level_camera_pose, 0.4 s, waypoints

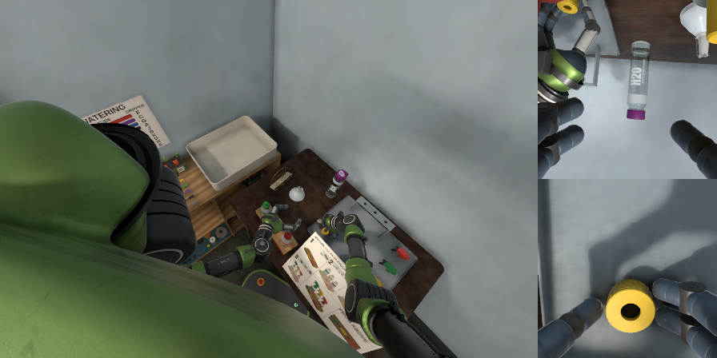R 291 1022 303, 0 100 0, 74 0 -67, 38, tips 0 -27 145, 12 27 146, -12 28 146. L 100 829 318, 76 42 49, -54 0 84, 66, tips 0 42 145, 12 -41 147, -12 -41 147. Base. Camera 1043, 0 86 52, 100 0 0
R573755326500600500574500433038t500500500i500500500m500500500 L525707330576542549446500584066t500500500i500500500m500500500 B500500500

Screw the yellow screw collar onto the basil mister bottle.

R573755326500600500574500433025t500508500i500494500m500494500
